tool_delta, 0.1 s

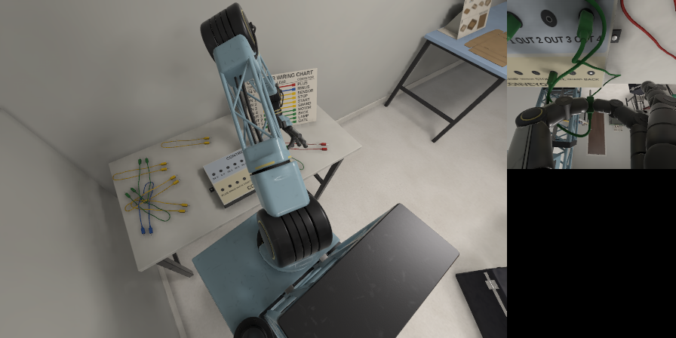R 162 862 652, 29 74 -60, 90 0 44, 6, tips 0 -18 157, 30 95 176, 0 12 160, -30 95 177. Base. Head -37 58. Camera 971, 0 85 53, 100 0 0

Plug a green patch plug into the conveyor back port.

R514499516501497499494t500513493i500499500m500478487r500500500 B500500500
